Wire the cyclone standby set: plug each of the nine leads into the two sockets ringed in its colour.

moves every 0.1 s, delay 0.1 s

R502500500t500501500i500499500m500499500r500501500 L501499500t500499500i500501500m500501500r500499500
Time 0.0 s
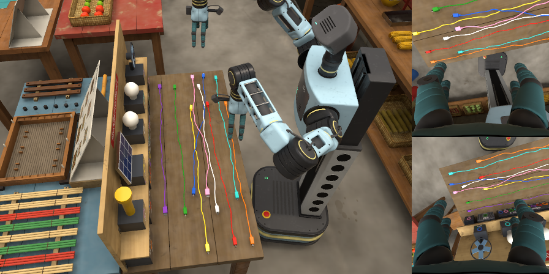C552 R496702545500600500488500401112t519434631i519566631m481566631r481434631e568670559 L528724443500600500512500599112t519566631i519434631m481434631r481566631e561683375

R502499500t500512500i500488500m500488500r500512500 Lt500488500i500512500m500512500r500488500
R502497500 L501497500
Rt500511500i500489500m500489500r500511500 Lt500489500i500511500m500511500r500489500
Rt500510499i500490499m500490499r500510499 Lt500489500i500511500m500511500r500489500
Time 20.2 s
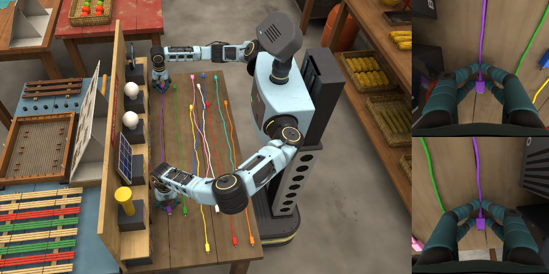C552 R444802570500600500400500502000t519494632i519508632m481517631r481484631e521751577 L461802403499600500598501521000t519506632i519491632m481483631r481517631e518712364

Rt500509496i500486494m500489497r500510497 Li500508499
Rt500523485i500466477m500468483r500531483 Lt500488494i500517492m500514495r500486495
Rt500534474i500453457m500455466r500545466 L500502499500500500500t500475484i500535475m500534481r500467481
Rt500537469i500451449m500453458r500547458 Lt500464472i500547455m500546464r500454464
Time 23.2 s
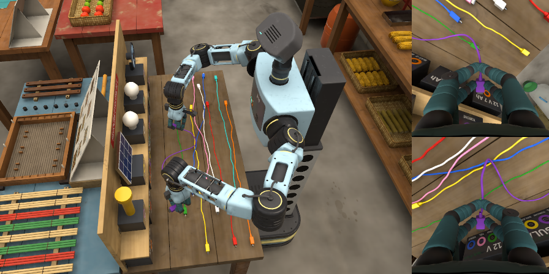C552 R470782484500600501467501406000t519497631i519506632m481514631r481487630e497739554 L476768385499600500556501417000t519502630i519494632m481487631r481513630e543705348

R492522435499476501500 L495481482500522499500
R488521441499477501500 L490483483499522500500
R484519449499479501500 L486486485499522500500
R482515462499483501500 L483491488499521500500
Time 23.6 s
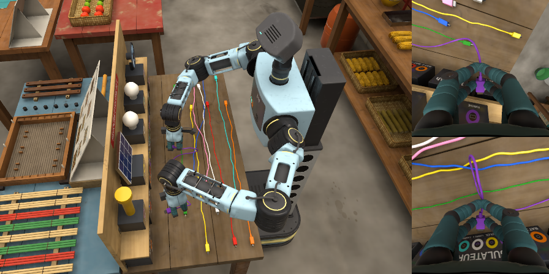C552 R468789462501600501494501400000t519497631i519506632m481514631r481487630e492740533 L474762379500600501533501406000t519502630i519494632m481487631r481513630e544704348

R481511474499487501500 L482495492499519500500
R486506487499492501500 L486498496499513501500
R492502495
hold
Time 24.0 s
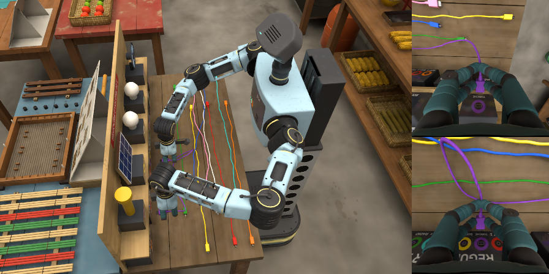C552 R461794451501600501512501401000t519497631i519506632m481514631r481487630e493739520 L468760375500600500511500401000t519502630i519494632m481487631r481513630e540703350

R500499501499500501500
R501499501499500501500
hold
hold
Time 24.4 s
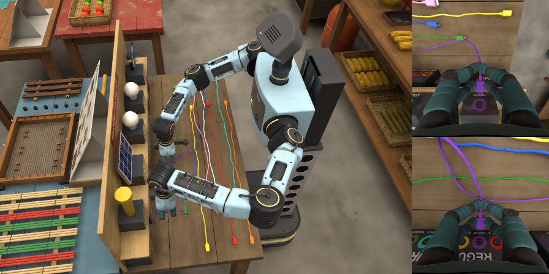C552 R461794450500600500513500401000t519497631i519506632m481514631r481487630e493739520 L467760375499600500509500400000t519502630i519494632m481487631r481513630e540703350

R491501501 L492500501500499499500e490494506
R482501500500501500500 L484500501
R478501500 L479500501
R481500499 L481500500
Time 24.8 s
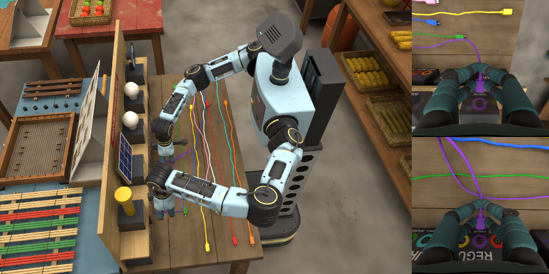C552 R458794450500600500512500401000t519497631i519506632m481514631r481487630e493739519 L465760375500600500510500401000t519502630i519494632m481487631r481513630e538702351

R486499500 L487499500
R491499500 L491498500
R491499500 L492498500
R491499500 L490499500
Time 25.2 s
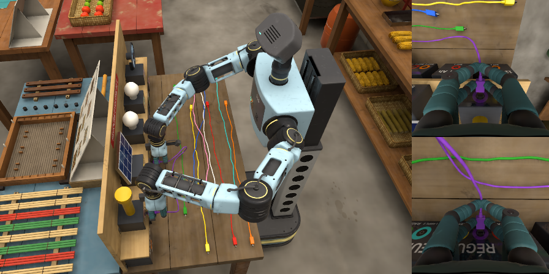C552 R452794450500600500512500401000t519497631i519506632m481514631r481487630e493737515 L459760375500600500510500401000t519502630i519494632m481487631r481513630e533701354

R488499499 L488499500
R485500499 L485500499
R485501499 L485500499
R486501500 L485501499
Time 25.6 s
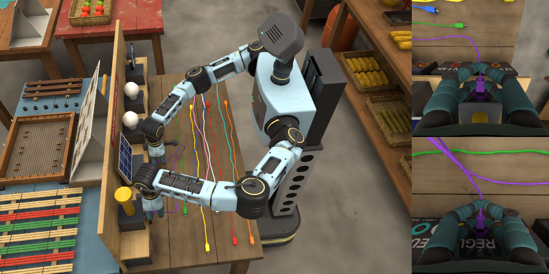C552 R450794449500600500512500401000t519497631i519506632m481513631r481487631e493736511 L457760374501600500510500401000t519502630i519494632m481487631r481513630e530701356

hold
hold
R490502500 Lr500454460
hold
